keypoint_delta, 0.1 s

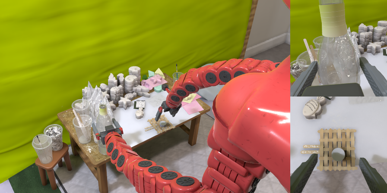R 122 1023 1164, -16 92 35, 92 1 40, 80. L -158 939 1015, -35 25 90, 93 -1 36, 80. Camera 1099, 1 61 79, 100 -2 0

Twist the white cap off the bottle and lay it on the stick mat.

R504474497500501500500501499 L506485481501498500500497502
